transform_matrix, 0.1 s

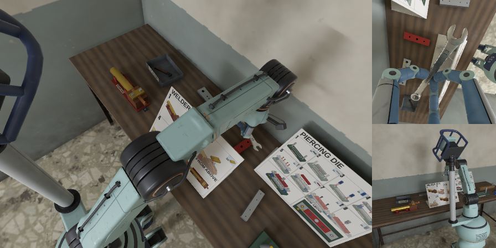R 548 11 324, 0 0 -100, -97 22 0, 8, tips 0 -20 132, 6 4 132, -7 4 132. Base. Camera 167 -111 930, 32 36 -88, 81 -58 6
matrix: -0.223 -0.975 -0.004 0.548 -0.975 0.223 -0.002 0.011 0.003 0.004 -1.000 0.324; gripper: 0.008; thumb: 0.000 -0.020 0.132; index: 0.006 0.004 0.132; middle: -0.007 0.004 0.132
base: 0.000 0.000 0.000

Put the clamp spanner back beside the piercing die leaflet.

matrix: -0.223 -0.975 -0.005 0.548 -0.975 0.223 -0.002 0.011 0.003 0.004 -1.000 0.325; gripper: 0.000; thumb: 0.000 -0.016 0.131; index: 0.003 0.001 0.129; middle: -0.003 0.002 0.129
base: 0.002 -0.035 0.000
